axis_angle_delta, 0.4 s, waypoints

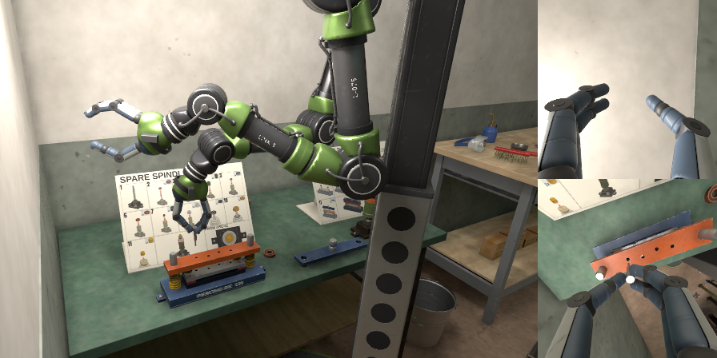R 404 162 981, -3 -3 -100, -86 -51 4, 4, tips 0 -10 145, 12 11 146, -12 10 146. L 511 356 1284, 95 29 4, 4 1 -100, 50, tips 0 35 145, 12 -33 146, -12 -33 147. Base. Camera -31 983 1489, 25 -90 -37, -96 -28 4

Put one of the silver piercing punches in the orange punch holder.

right position: -0.2 0.1 -2.1; rotation: 0.84 0.47 0.28 0.9; gripper: 0.0; thumb: 0.0 0.2 -0.1; index: 0.0 -0.1 0.0; middle: 0.0 -0.1 0.0
left position: 0.1 0.0 0.0; rotation: 0.98 0.06 -0.17 0.1; gripper: 5.1; thumb: 0.0 0.0 0.0; index: 0.0 0.0 0.0; middle: 0.0 -0.1 0.0
base: 0.0 0.0 0.0
